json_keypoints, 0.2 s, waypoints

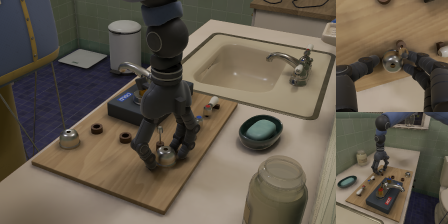R 719 -102 34, 1 1 -100, 33 94 1, 52, tips 0 -38 176, 15 37 178, -15 36 178. Camera 1051 -683 543, -42 74 -52, 86 51 3
{"arm": {"points": [718.1, -103.7, 154.2, 706.7, -136.5, 33.8, 730.7, -68.3, 34.7], "thumb": [0.0, -38.2, 176.1], "index": [15.2, 36.7, 177.9], "middle": [-15.2, 36.5, 177.9]}}

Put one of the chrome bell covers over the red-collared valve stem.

{"arm": {"points": [718.1, -103.5, 154.5, 708.1, -132.4, 34.1, 729.3, -72.0, 34.9], "thumb": [0.0, -34.2, 176.1], "index": [15.2, 31.7, 177.9], "middle": [-15.2, 31.5, 177.9]}}
